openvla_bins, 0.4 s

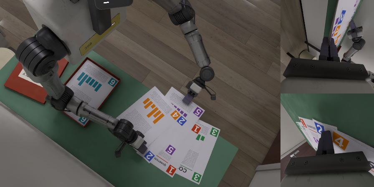R 14 272 1349, 52 64 57, -60 -20 78, 0. L 240 38 1435, -55 79 27, -28 13 -95, 2. Base. Camera 2161, 6 -31 -95

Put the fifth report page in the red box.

128 128 128 128 128 128 1 166 75 112 131 129 129 0 128 128 128
